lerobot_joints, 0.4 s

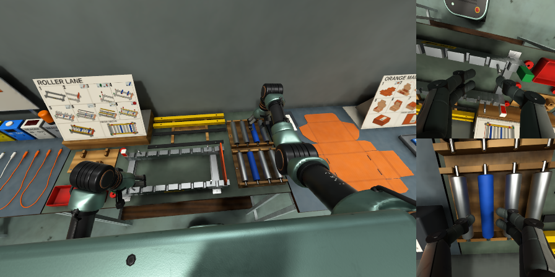R joints 42 8 52 6 -94 -95, 622 -314 72, 0 0 -100, -1 100 0, 37, tips 0 -28 146, 12 26 147, -12 26 147. L joints -20 19 140 17 -106 -66, 330 270 129, 21 0 -98, -14 99 -3, 36, tips 0 27 145, 12 -26 146, -12 -26 147. Torso joints 891. Base. Camera 124 -6 731, 55 -5 -83, -8 -100 0
{"right_j1.pos": 41.8, "right_j2.pos": 8.3, "right_j3.pos": 52.1, "right_j4.pos": 6.4, "right_j5.pos": -94.0, "right_j6.pos": -95.4, "right_grip.pos": 29, "right_thumb_x.pos": 0.0, "right_thumb_y.pos": -27.9, "right_thumb_z.pos": 145.5, "right_index_x.pos": 11.5, "right_index_y.pos": 26.3, "right_index_z.pos": 146.9, "right_middle_x.pos": -11.5, "right_middle_y.pos": 26.1, "right_middle_z.pos": 146.9, "left_j1.pos": -19.6, "left_j2.pos": 19.3, "left_j3.pos": 140.3, "left_j4.pos": 17.0, "left_j5.pos": -106.4, "left_j6.pos": -66.2, "left_grip.pos": 28, "left_thumb_x.pos": 0.0, "left_thumb_y.pos": 27.2, "left_thumb_z.pos": 145.3, "left_index_x.pos": 11.5, "left_index_y.pos": -25.6, "left_index_z.pos": 146.5, "left_middle_x.pos": -11.5, "left_middle_y.pos": -26.0, "left_middle_z.pos": 146.7, "t1.pos": 890.5, "forward.pos": 0.0, "left.pos": 0.0, "turn_left.pos": 0.0}

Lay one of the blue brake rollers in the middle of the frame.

{"right_j1.pos": 41.5, "right_j2.pos": 8.2, "right_j3.pos": 50.9, "right_j4.pos": 6.3, "right_j5.pos": -92.3, "right_j6.pos": -95.5, "right_grip.pos": 30, "right_thumb_x.pos": 0.0, "right_thumb_y.pos": -28.3, "right_thumb_z.pos": 145.7, "right_index_x.pos": 11.5, "right_index_y.pos": 26.9, "right_index_z.pos": 147.0, "right_middle_x.pos": -11.5, "right_middle_y.pos": 26.6, "right_middle_z.pos": 147.0, "left_j1.pos": -19.6, "left_j2.pos": 19.3, "left_j3.pos": 140.2, "left_j4.pos": 17.1, "left_j5.pos": -106.4, "left_j6.pos": -66.1, "left_grip.pos": 29, "left_thumb_x.pos": 0.0, "left_thumb_y.pos": 27.3, "left_thumb_z.pos": 145.2, "left_index_x.pos": 11.5, "left_index_y.pos": -26.2, "left_index_z.pos": 146.4, "left_middle_x.pos": -11.5, "left_middle_y.pos": -26.1, "left_middle_z.pos": 146.6, "t1.pos": 890.5, "forward.pos": 0.1, "left.pos": 0.1, "turn_left.pos": 0.0}
